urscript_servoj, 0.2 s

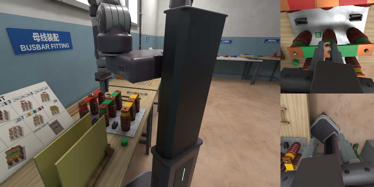R joints 35 29 19 133 -49 -1 48, 266 -332 1131, 1 1 -100, -56 -83 -1, 50. L joints -7 31 47 105 7 -4 27, 329 158 1045, 1 1 -100, 45 -89 0, 18. Torso joints 981. Base. Camera -429 407 1351, 76 -52 -39, -56 -83 1
servoj([0.6161, 0.5022, 0.3259, 2.3215, -0.8554, -0.0141, 0.8388]) # right
rq_move(121) # right
servoj([-0.1195, 0.5393, 0.8206, 1.8292, 0.1139, -0.0630, 0.4698]) # left
rq_move(207) # left
set_torso([0.981])
set_base([0.000, 0.000, 0.0000])

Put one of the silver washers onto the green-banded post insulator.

servoj([0.6134, 0.5042, 0.3262, 2.3197, -0.8543, -0.0146, 0.8401]) # right
servoj([-0.2245, 0.5090, 0.8953, 1.8302, 0.0525, -0.1029, 0.6354]) # left
rq_move(217) # left
set_base([0.000, 0.000, 0.0002])
